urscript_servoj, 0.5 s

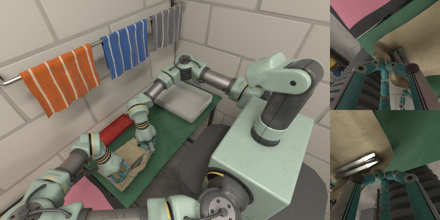R joints 96 4 -108 92 -95 85 21, 403 62 889, -23 5 -97, -79 -60 16, 1, tips 0 -9 143, 7 4 143, -7 4 142. L joints 107 48 -122 111 -92 82 28, 404 235 902, -24 -15 -96, 97 -4 -24, 0, tips 0 9 143, 5 -3 142, -5 -3 141. Torso joints 347. Base. Camera 49 362 1625, 45 -53 -72, -78 -62 -3
servoj([1.6746, 0.0732, -1.8779, 1.6081, -1.6565, 1.4769, 0.3651]) # right
rq_move(253) # right
set_thumb([0.000, -0.009, 0.143]) # right
set_index([0.007, 0.004, 0.143]) # right
set_middle([-0.007, 0.004, 0.142]) # right
servoj([1.8641, 0.8457, -2.1255, 1.9358, -1.6121, 1.4335, 0.4849]) # left
rq_move(255) # left
set_thumb([0.000, 0.009, 0.143]) # left
set_index([0.005, -0.003, 0.142]) # left
set_middle([-0.005, -0.003, 0.141]) # left
set_torso([0.347])
set_base([0.000, 0.000, 0.0000])

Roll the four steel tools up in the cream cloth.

servoj([1.6459, 0.0496, -1.8871, 1.4492, -1.5900, 1.5418, 0.2309]) # right
rq_move(208) # right
set_thumb([0.000, 0.014, 0.127]) # right
set_index([-0.022, -0.013, 0.116]) # right
set_middle([0.022, -0.013, 0.116]) # right
servoj([1.8239, 0.7654, -2.1311, 1.7646, -1.5503, 1.4984, 0.3472]) # left
rq_move(206) # left
set_thumb([0.000, -0.014, 0.127]) # left
set_index([-0.022, 0.012, 0.117]) # left
set_middle([0.021, 0.012, 0.117]) # left
set_base([0.000, 0.000, 0.0002])
